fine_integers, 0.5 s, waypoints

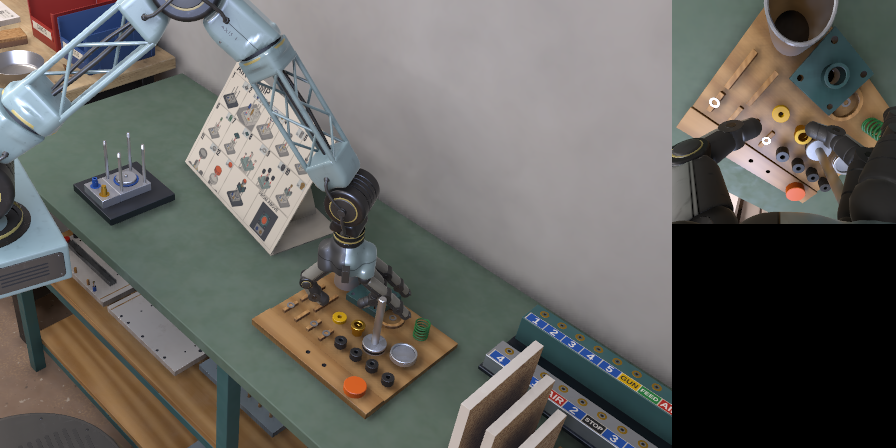R 652 -291 65, 8 3 -100, 80 -59 4, 55, tips 0 -41 164, 30 125 157, 0 38 167, -30 124 157. Camera -98 -1224 1187, 48 63 -61, 84 -54 10
65192,-29073,6495,27948,14108,1292,5540,0,-4075,16406,3034,12465,15664,0,3795,16664,-3034,12440,15696

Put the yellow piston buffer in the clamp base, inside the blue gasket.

65198,-29111,5259,27874,14122,1349,5546,0,-4091,16412,3034,12409,15731,0,3800,16684,-3034,12409,15731
